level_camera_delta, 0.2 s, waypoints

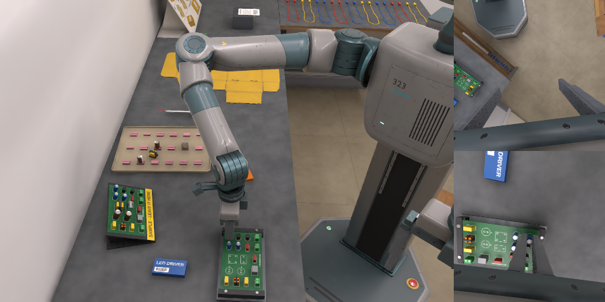R 13 936 665, 0 100 0, 5 0 100, 12. L 349 630 337, 0 100 0, 73 0 -69, 128. Base. Camera 992, 0 68 73, 100 -1 0

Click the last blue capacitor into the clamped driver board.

R499500501500500500488 L500500500 B500500500
